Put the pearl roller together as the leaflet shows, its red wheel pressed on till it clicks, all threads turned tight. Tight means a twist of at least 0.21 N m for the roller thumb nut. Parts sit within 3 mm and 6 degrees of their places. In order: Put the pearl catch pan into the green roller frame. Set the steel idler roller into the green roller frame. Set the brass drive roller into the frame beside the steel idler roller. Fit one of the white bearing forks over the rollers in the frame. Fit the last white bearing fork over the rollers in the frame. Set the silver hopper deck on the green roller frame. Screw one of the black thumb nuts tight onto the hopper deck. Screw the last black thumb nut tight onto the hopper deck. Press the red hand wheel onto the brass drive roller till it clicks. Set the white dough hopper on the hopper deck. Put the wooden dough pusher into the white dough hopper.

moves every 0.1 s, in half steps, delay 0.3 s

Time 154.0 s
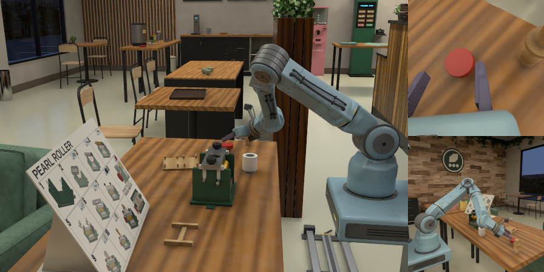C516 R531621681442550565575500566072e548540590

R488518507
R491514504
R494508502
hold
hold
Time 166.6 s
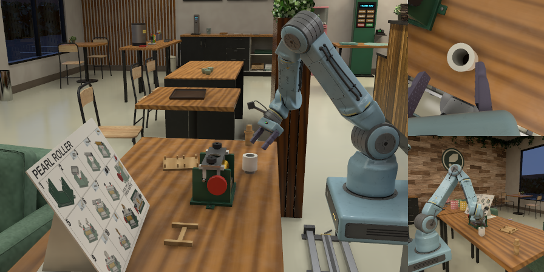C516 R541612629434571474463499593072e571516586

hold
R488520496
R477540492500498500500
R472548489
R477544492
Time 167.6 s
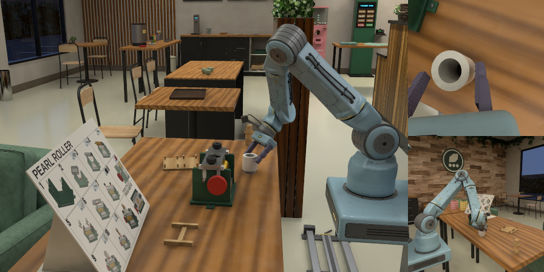C516 R535624626434571474462499592072e561525588

R499504498
hold
hold
hold
R501500497497500499460
R504502494497500499460
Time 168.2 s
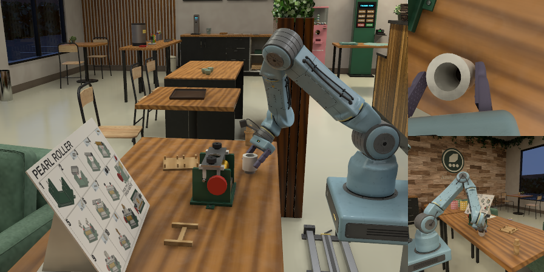C516 R534627625434571474462499593072e558528587

R502502495500502500460
R501500497500502500460
R500500500500500500460
R501500502500500500490
R500500500500500500490
R500500500500500500490
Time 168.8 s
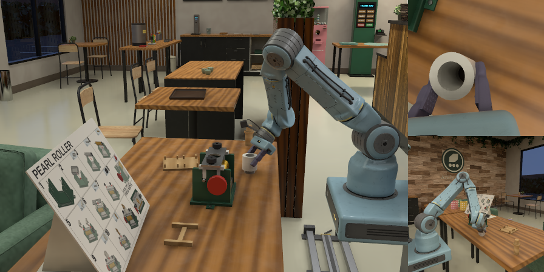C516 R534627624435571474463500593048e558528587

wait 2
R500468500
R497436499
R495406493500502500500e573434455
R492394490500504500500e588432445
R489388483501506502500
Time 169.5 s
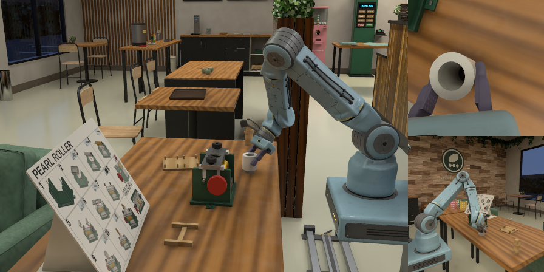C516 R534625624435571473463500593048e560526586

R484390476501508502500
R469410454500508500500e608446456
R455430434500508500500e604456470
R447460418500508500500e566480460
R441484407500506500500
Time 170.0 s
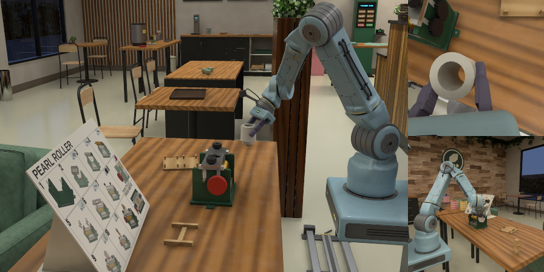C516 R532596620433570476467500594048e585508572

R437496402502506499500
R439500403501506502500
R439504403501506502500
R441510407500506500500
R452526424500506500500
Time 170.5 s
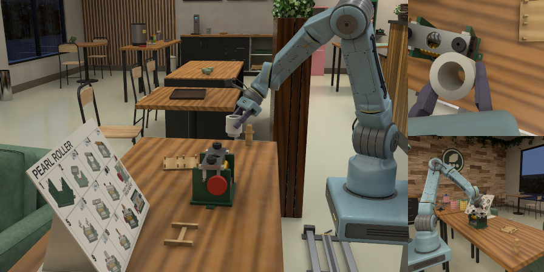C516 R517586597432571481473500596048e599505558

R467540448
R483532472501502502500
R495512493
hold
hold
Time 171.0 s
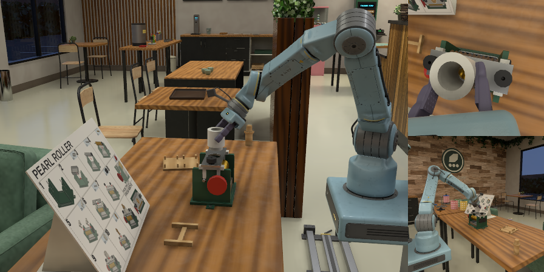C516 R503592575431571484477500597048e594515538

hold
hold
R500502500
R501506502
R501508504
R501510502
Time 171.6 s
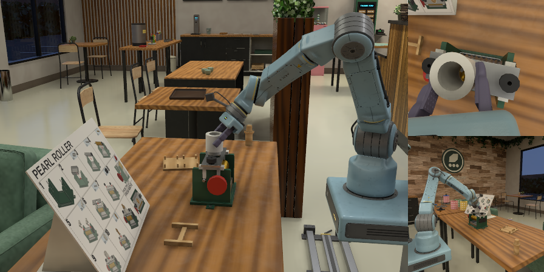C516 R502593574430570485478500598048e593517537

R502510499
R500510500
R501508502
R500510500
R502510499
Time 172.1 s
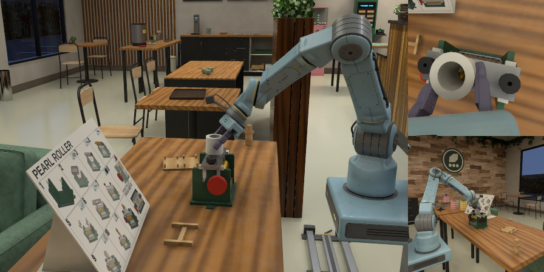C516 R503595574430570485478500598048e591518536

R500510500
R500506500
hold
R500504500
hold
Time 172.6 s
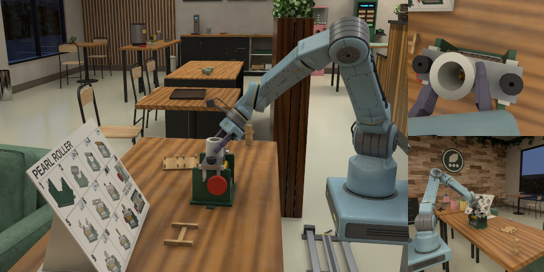C516 R503598575430570484478500598048e590519536

hold
R500500500500500500500
hold
hold
hold
R500500500500500500521
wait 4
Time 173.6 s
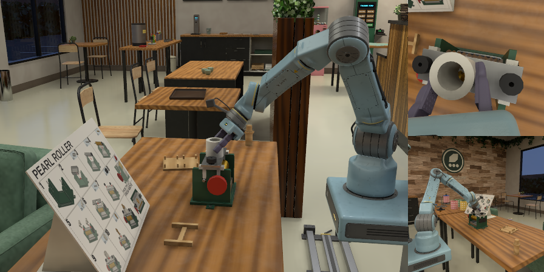C516 R503598575430570484478501598053e590519536

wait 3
R507486508502500499500
R515468518
R529452530501504502500
R539448545501510502500
R543466573501520502500
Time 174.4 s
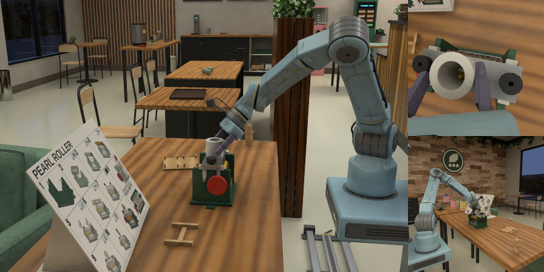C516 R503598575430570484478500598069e591518537

R541488602501530502500
R541500617501534502500
R543500616501534502500e479500519
R543500616501534502500e474502521
R542500615503534501500e471502526
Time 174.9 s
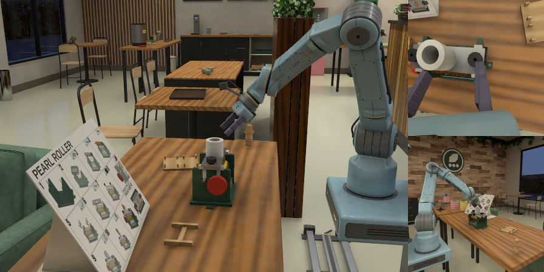C516 R512587589428569493489499599069e599509545

R543498618503536503500e468502534
R543498616501534504500e463502538
R544498614501534502500e460506541
R545498618501536502500
R543498616503534503500
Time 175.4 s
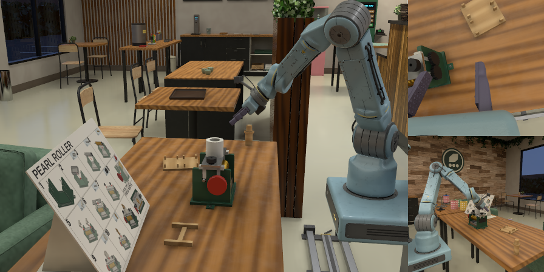C516 R525587625428567519525498597069e592509553

R543500616503534503500
R545500616501534502500
R546498615501534502500
R547498617501534502500
R544500614501534504500
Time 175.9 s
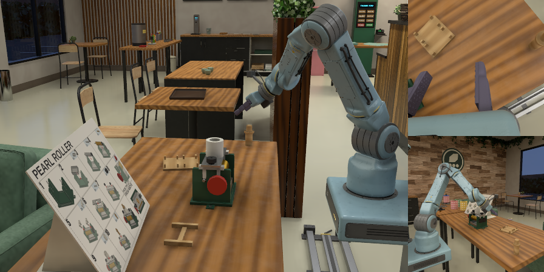C516 R537586657436565542554498584069e580512566

R543520606503534503500
R537544591503532501500
R525570559503524501500
R511580524501514502500
R503556503
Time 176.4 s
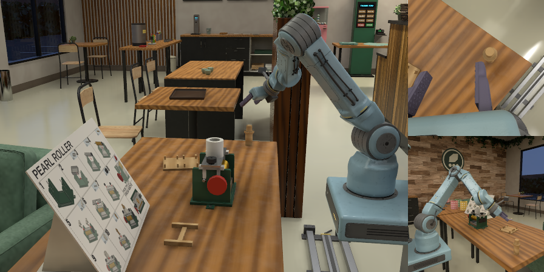C516 R549587685449563559576500565069e567519584

R500522500500502500500
hold
R497500499
hold
hold
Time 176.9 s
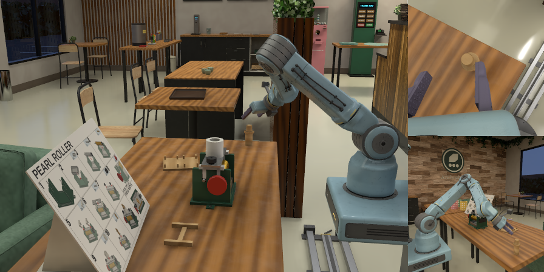C516 R554602696459562566585500553069e555532593

R492520507500500500481
R484542515
R481550518499502498500
R484544519
R487536516
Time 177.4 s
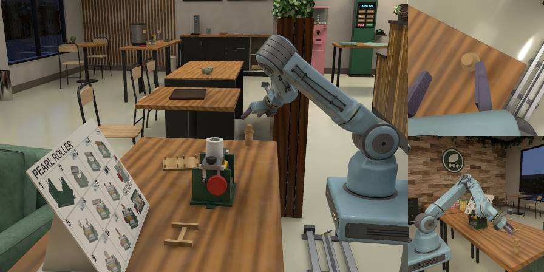C516 R553603696459562566585500553069e553534594

R489526511
R492518507
R492514507
R495510504
R497504499
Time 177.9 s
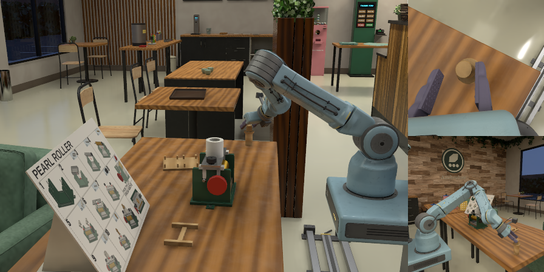C516 R549615701460563566585500552050e547544598

hold
hold
hold
R497500499501500502460
R497500497501500502460
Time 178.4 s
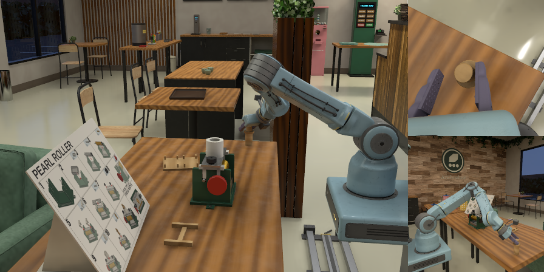C516 R547617702460563566585500552050e546547599

R499500498500500500460
R500500500500500500460
R500500500500500500469
hold
hold
hold
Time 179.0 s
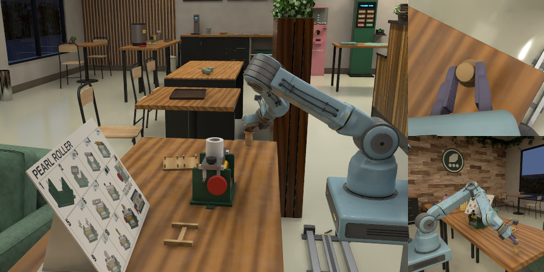C516 R547617702459562567585501552023e545547599

R499470496e513476489
R496438489499496498500e532444477
R487414466497486499500e552416463
R477410445497478499500
R472406432497474497500
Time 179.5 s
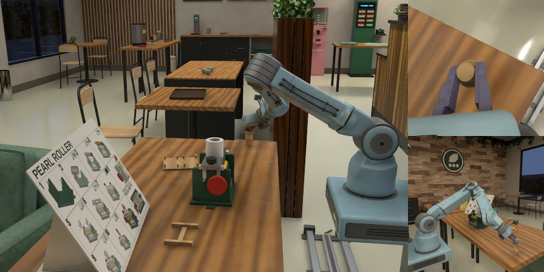C516 R547617701459563566585500552022e546545598

R473408429497474497500
R473410431497472497500
R470410428497472497500e593430451
R468416422497472497500e586444450
R466430412497470497500e579458450
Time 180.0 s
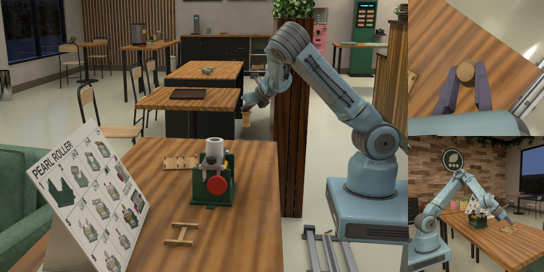C516 R541591687449565556574500567022e565521585

R463448403497470497500
R460466395499470496500
R457482388499470496500
R461494387499472496500
R458500385499474496500
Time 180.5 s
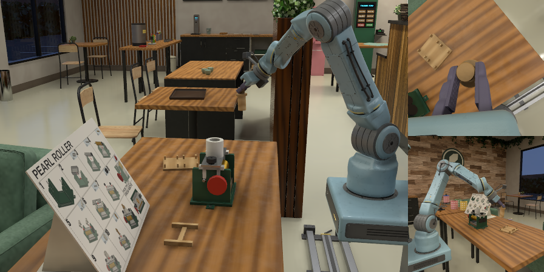C516 R533570664438568539553500585022e588506571

R459500387499474496500
R459502387498472494500
R460500385499472496500
R460500385499472496500
R461502388499472496500
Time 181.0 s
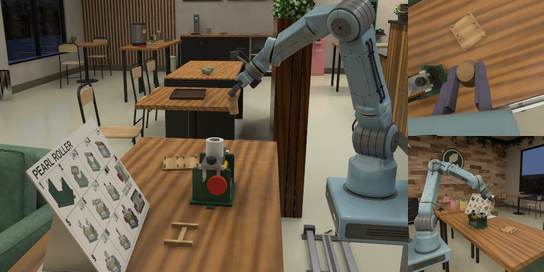C516 R523568636433570524532499595022e598506556

R459504389499472496500
R461504388500474496500
R461504387500474496500
R461506387499472496500
R467506403499476498500
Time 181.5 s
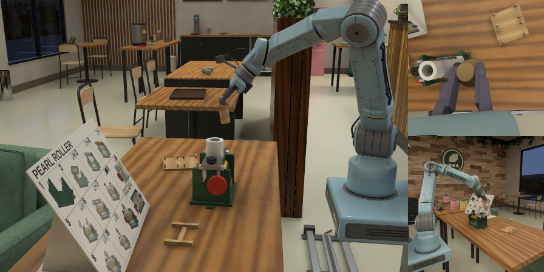C516 R511568601433574503504499600022e602508546

R475504424499482498500
R485502456499488498500
R494500485
hold
R500500500
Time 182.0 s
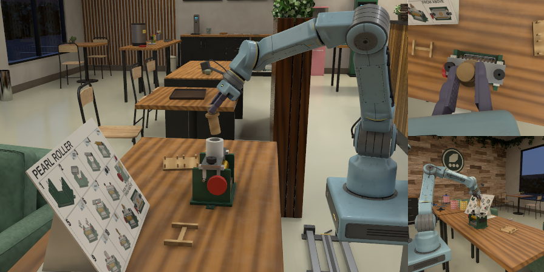C516 R501570573436576489481499598022e602512538

hold
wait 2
R500504500502500499500
R500508500501500497500
R502512499
R502510499499500498500
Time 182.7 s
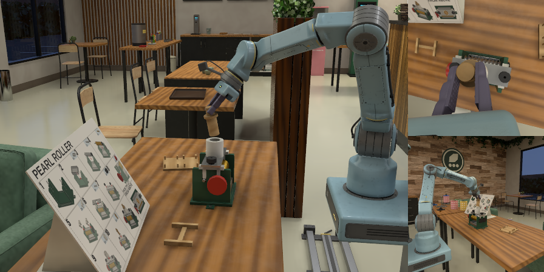C516 R501570571437576487479500598022e602512538

R500510500
R496508500
R496506500
R497504499499500503500
R502506499498500507500
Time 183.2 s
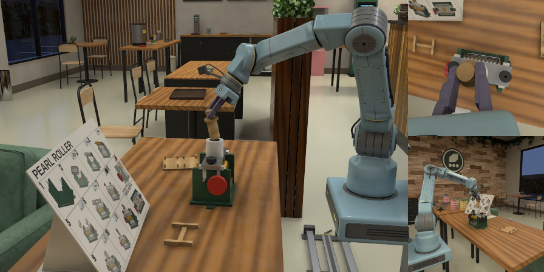C516 R501573571438577487479500598022e601513537

R504506500499500509500
R509504501500500511500
R509502501498500511500
R510502503498500511500
R507504502498500511500
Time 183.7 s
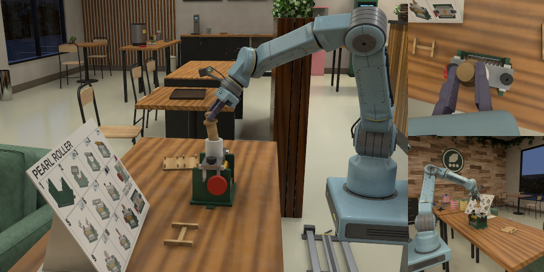C516 R501574571435575486479500598022e601512538

R506504500498500511500
R507506502497500510500
R505508502498500507500
R503510501
R502510499
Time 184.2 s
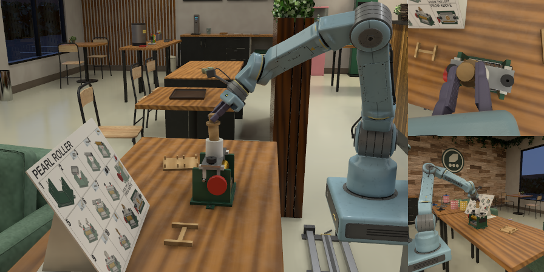C516 R503575571427567485479499598022e605510540

R500510500
R500510500
R500510500
R500512500
R500512500
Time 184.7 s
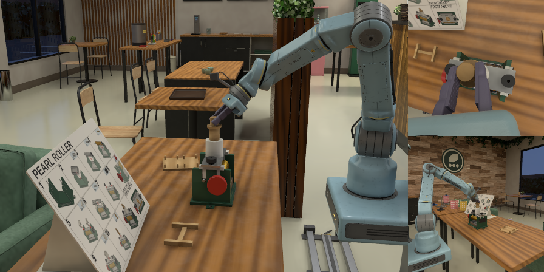C516 R503577572425564485479499598022e604510540

R500510500
R502510499
R500510500
R500510500
R501510502
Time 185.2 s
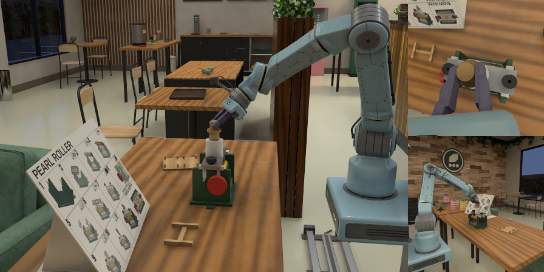C516 R503580572425564485479499598022e602511539

R500510500
R500512500
R502512499
R502510499
R500510500
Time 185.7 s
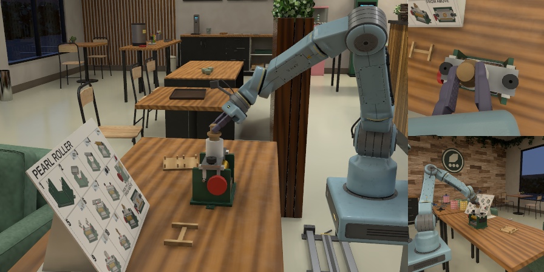C516 R503583572425564485479499598022e601513538

R500510500
R500510500
R500506500
hold
hold
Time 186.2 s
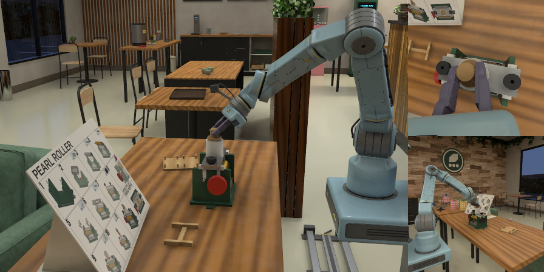C516 R503586572425564485479499598022e599514537

R500500500500500500500
hold
hold
hold
R500500500500500500510
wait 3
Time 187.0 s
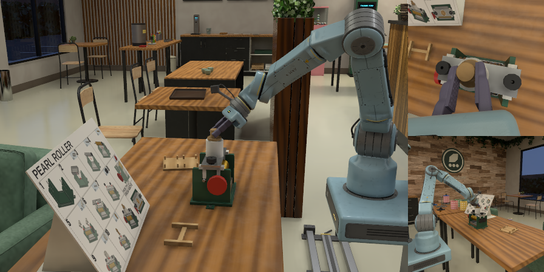C516 R503587572424563484479499598022e599514537

hold
hold
R508484505501500497539
R521466509
R537442512
R545428511e580456542
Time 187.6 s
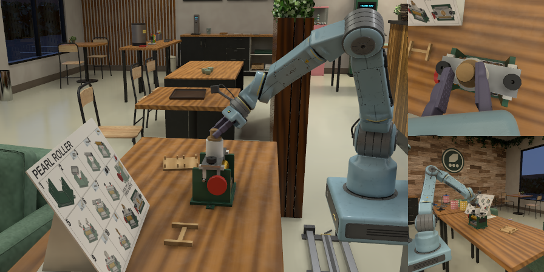C516 R503586572425564485479499598033e599514537

R547426512e582464535
R542436509
R524464506
R507486502
hold
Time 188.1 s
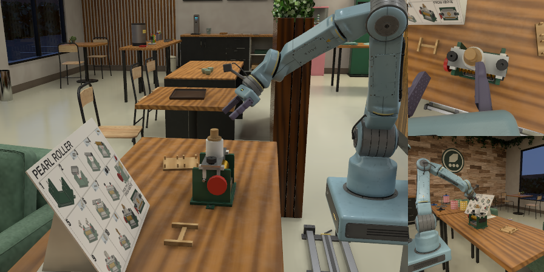C516 R514569575425564485479499598072e616504546

R500500500
hold
hold
hold
hold
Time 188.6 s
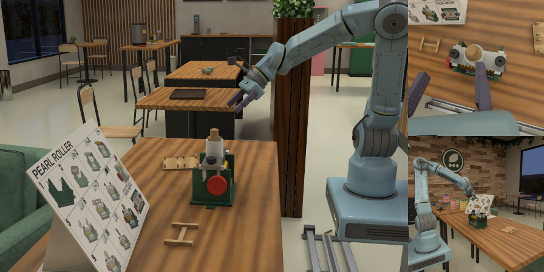C516 R516566576425564485480499598072e621503546

hold
hold
hold
hold
hold
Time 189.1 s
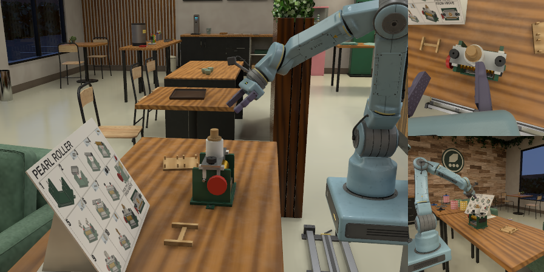C516 R516566576425564485480499598072e621503546

hold
hold
hold
hold
hold
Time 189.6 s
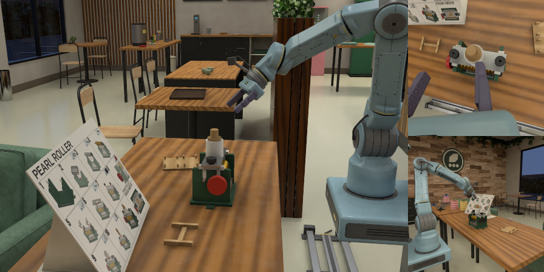C516 R516566576425564485480499598072e621503546

done
